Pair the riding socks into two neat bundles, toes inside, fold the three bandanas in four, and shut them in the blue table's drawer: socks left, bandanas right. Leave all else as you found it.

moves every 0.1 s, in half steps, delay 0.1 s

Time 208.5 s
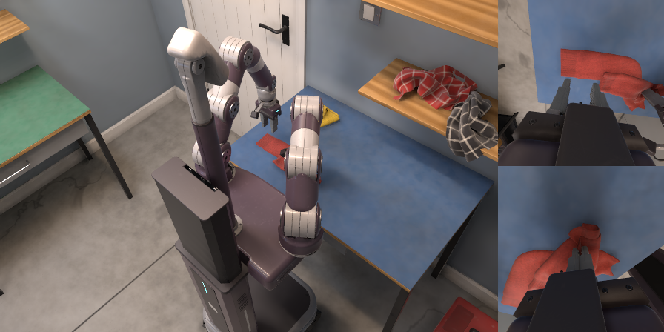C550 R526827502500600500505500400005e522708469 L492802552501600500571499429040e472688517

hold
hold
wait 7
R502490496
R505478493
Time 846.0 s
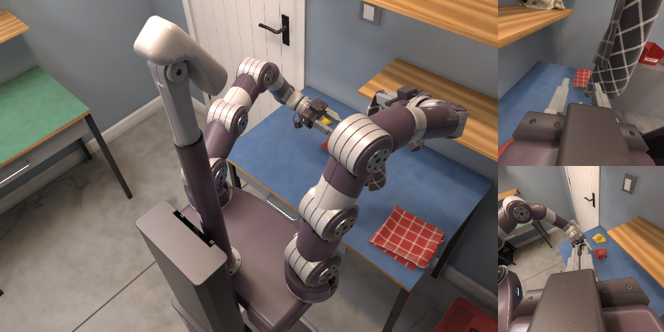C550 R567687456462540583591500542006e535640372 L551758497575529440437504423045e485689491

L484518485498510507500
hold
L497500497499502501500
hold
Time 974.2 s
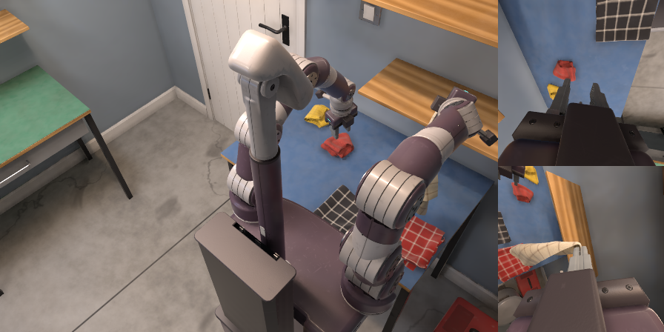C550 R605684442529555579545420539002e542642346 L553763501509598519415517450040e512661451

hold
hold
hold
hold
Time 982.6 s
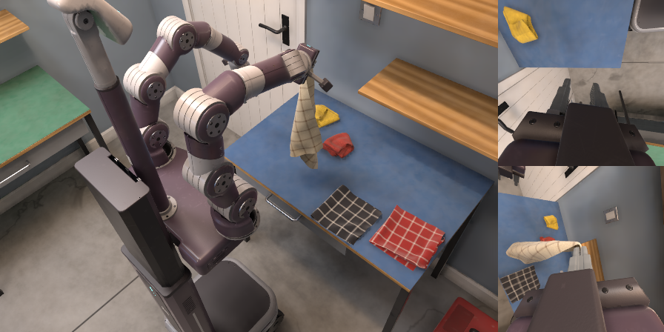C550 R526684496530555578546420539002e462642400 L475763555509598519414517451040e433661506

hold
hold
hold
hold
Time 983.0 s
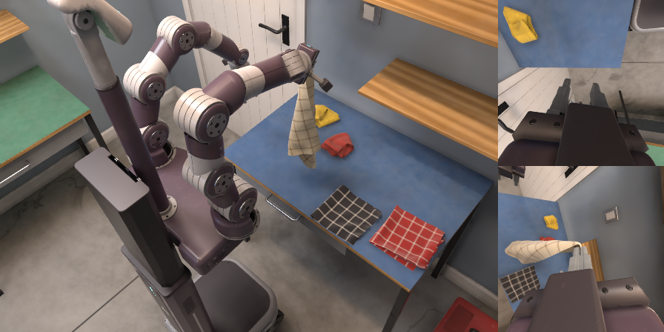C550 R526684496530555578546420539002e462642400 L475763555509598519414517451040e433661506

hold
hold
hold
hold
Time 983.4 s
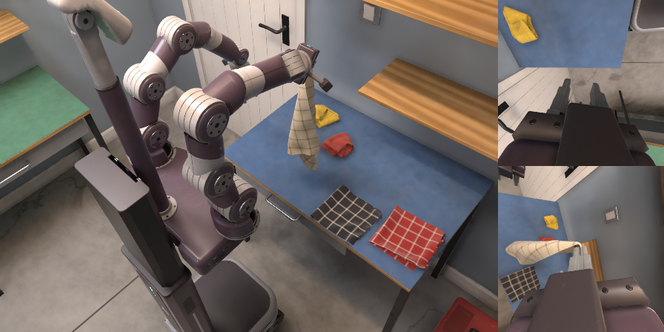C550 R526684496530555578546420539002e462642400 L475763555509598519414517451040e433661506

hold
R499498499503506506500
R499498499504512513500
R499498499503518519500
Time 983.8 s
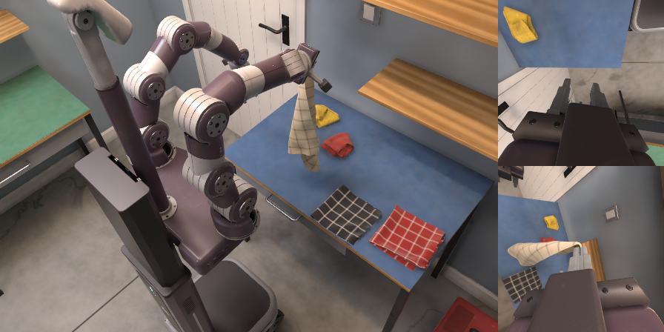C550 R526685496530555578551422536002e462642400 L475763555509598519414517451040e433661506

R500496500504522523500
R500496500507524526500
R500498500506524527500
R499498499504524526500
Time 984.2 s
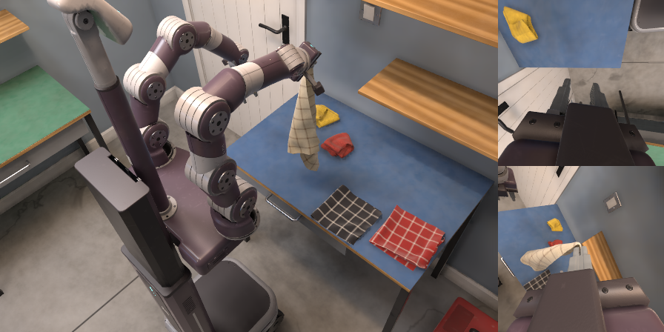C550 R526684496533558575568430524002e463641400 L475763555509598519414517451040e433661506

R500498497504526526500
R499498499506526527500
R499498499506524527500
R499498499507524526500
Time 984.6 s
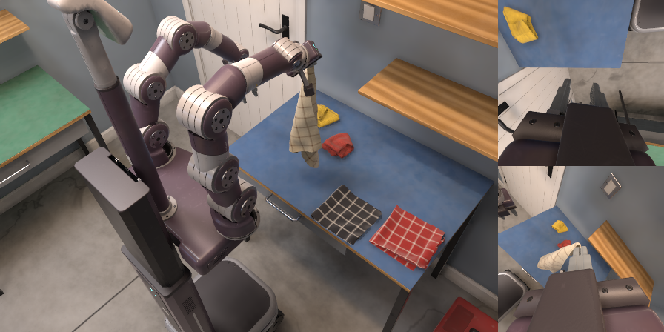C550 R527684496534563570585447506002e464641401 L475763555509598519415517451040e433661506

R499500499506524524500
R497500497504524526500
R497498497506524527500
R497498500509526525500
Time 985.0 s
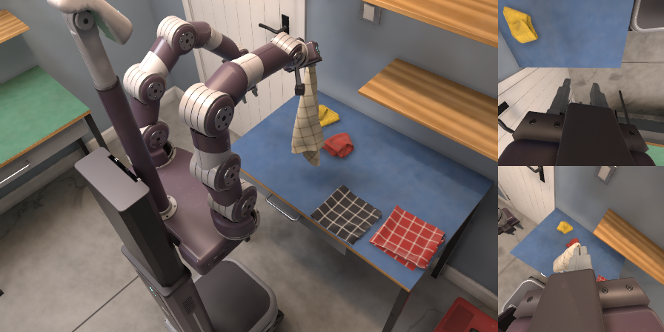C550 R527684496534567566593465488002e465640403 L475763555509598519414517451040e433661506

R499498499510526523500
R497498497510526523500
R497498497510526523500
R499496499509526522500
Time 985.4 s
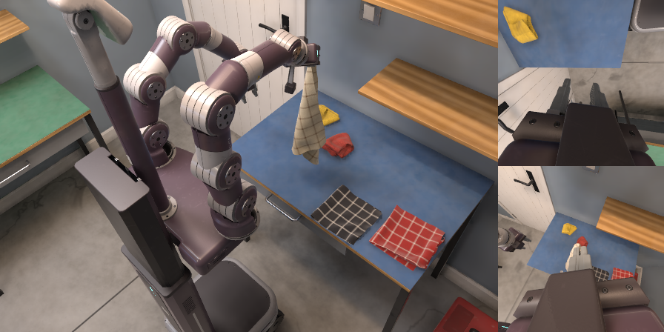C550 R527684496535568564593483467002e465640403 L475763555509598519414517451040e433661506

R499496499509526522500
R499498499512526522500
R497500497512526522500
R497498497510526523500
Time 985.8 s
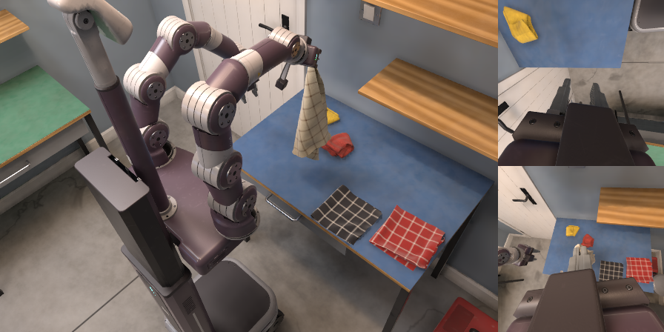C550 R527684496536569562586502449002e466640403 L475763555509598519414517451040e433661506

R497498497510526523500
R499498499510526523500
R499498499510526523500
R497498497510526520500
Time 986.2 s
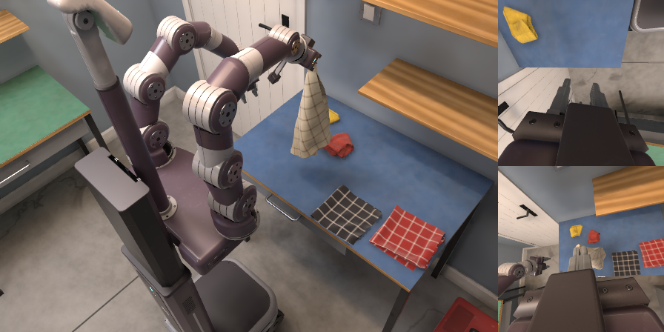C550 R527684496536571560572520434002e467640404 L475763555509598519414517451040e433661506

R497498497510526520500
R497498497512526522500
R499498499514526522500
R499500499513526521500
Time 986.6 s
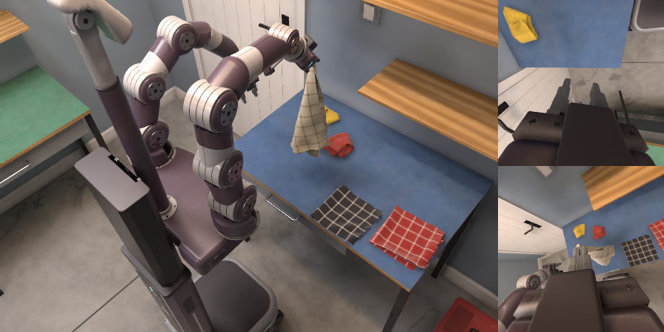C550 R527684496536572560553537424002e467640405 L474763555509598519414517451040e433661506

R497500497513526521500
R497498497513526521500
R497496497513526521500
R497498497514526522500
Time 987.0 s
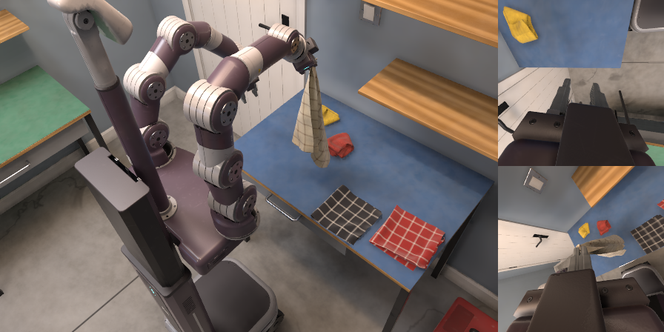C550 R526684496536572559530551420002e467640404 L475763555509598519414517451040e433661506

R499498499514526522500
R499498499513526521500
R499498499513526521500
R497498497513526521500
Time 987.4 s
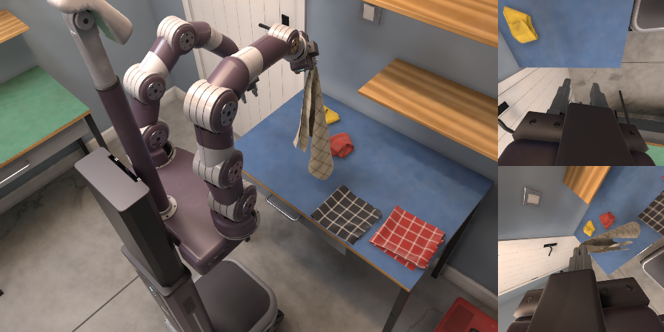C550 R527684496536572559505562422002e467640405 L475763555509598519414517451040e433661506

R497498497513524521500
R497498497512522519500
R499498499510520518500
R499498499509516513500
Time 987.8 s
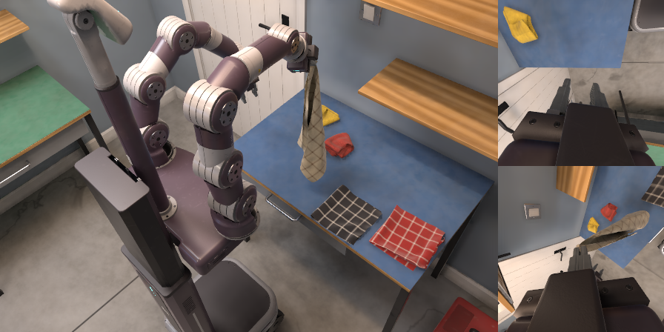C550 R526684496536572560482568429002e467640405 L474763555509598519414517451040e433661506

R499498499505512509500
hold
R497498497501502501500
hold
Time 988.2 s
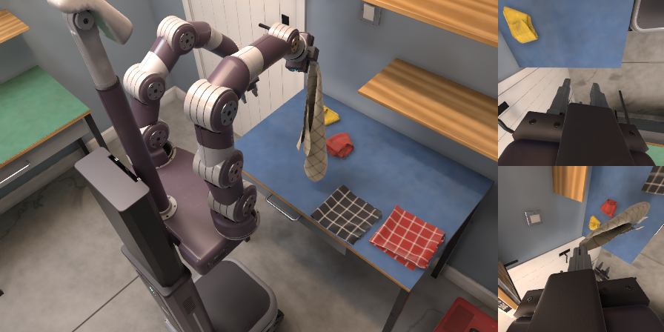C550 R527684496536572559475569432002e467640405 L475763555509598519414517451040e433661506

hold
hold
hold
R499498496
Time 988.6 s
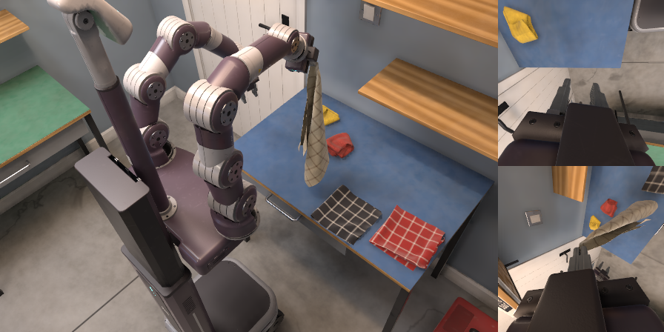C550 R527684496536572559475569432002e467640405 L475763555509598519414517451040e433661506

hold
hold
hold
hold
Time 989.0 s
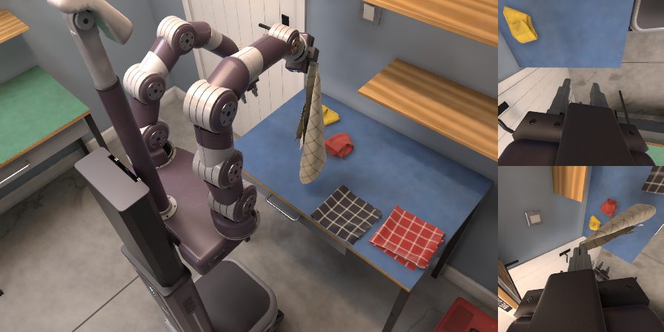C550 R527684496536572559475569432002e467640404 L474763555509598519414517451040e433661506

hold
hold
hold
L497498500
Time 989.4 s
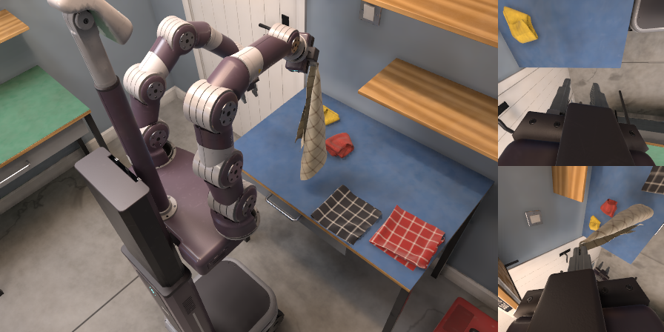C550 R527684496536572559475569432002e467640404 L475763555509598519414517451040e433661506

L497498505503496497500
L496496514509488495500
L494494524512482492500
L495492531515476487500
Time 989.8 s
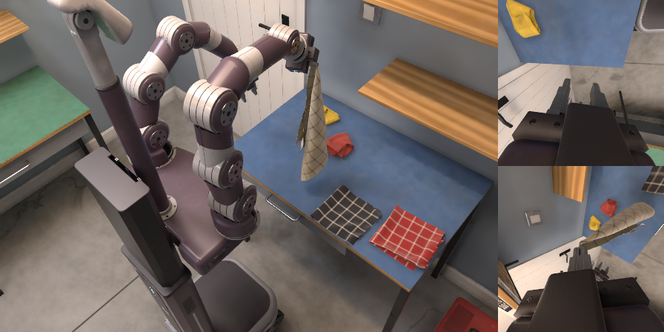C550 R527684496536572559475569432002e467640404 L474762558511596525419523446040e432661506

Re499500499 L497490538517472480500e493492504
L501486540517468474500e493492507
L506484537516466467500e489494502
L514480530511468458500e486494499
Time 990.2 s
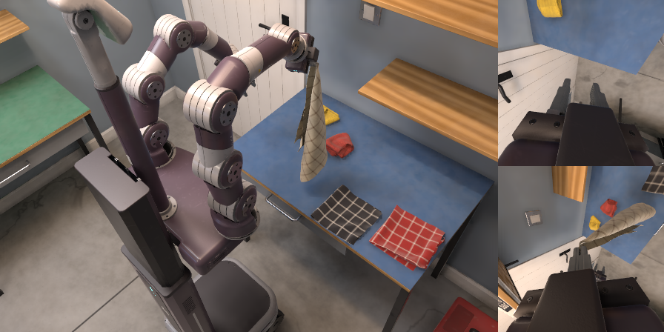C550 R527684496536572559475569432002e467640404 L475760567521589540440544433040e431660506

Re500500500 L520478517503470452500e486490502
L525476501494472449500e484492501
L536480486485478444500
L570490467475498439500
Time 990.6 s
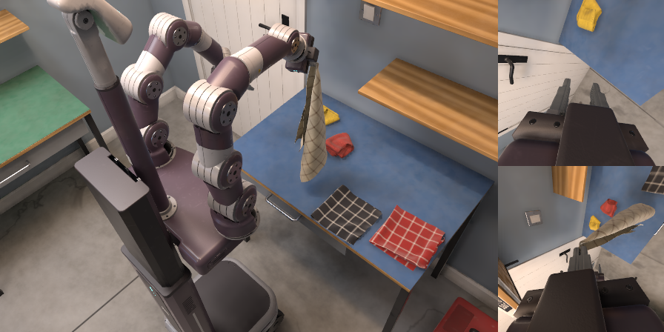C550 R526684496536572559475569432002e467640404 L481756568545578543475557422040e428658507

L606502453471526440500
L616516428463546447500
L595522402453554454500
L559520386447554462500
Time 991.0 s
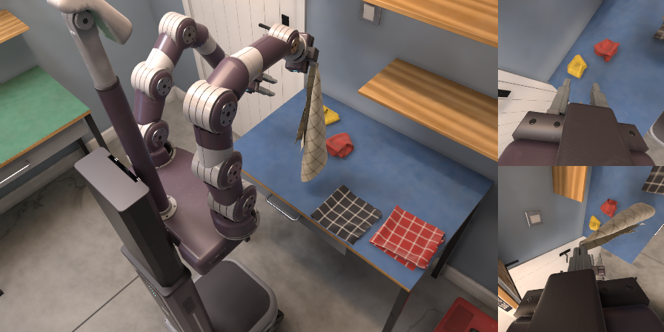C550 R527685496536572559475569432002e467640404 L503759554579561506473544414040e435666518

L525516384445552472500
L499510391444548480500
L483506403448542487500
L476502422456536493500
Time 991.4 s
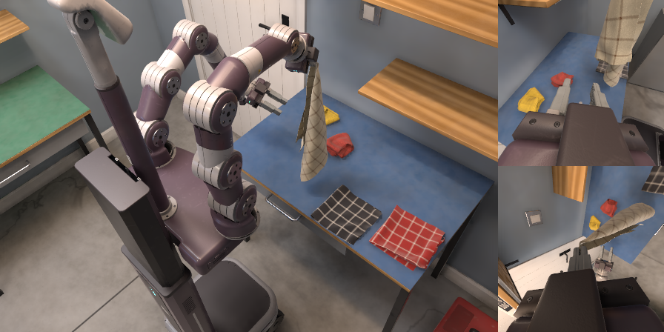C550 R526684496536572559475569432002e466640404 L505762530580541457448514416040e439678527

L475500445466528498500
L481500466477518499500
L490500482489510499500
hold
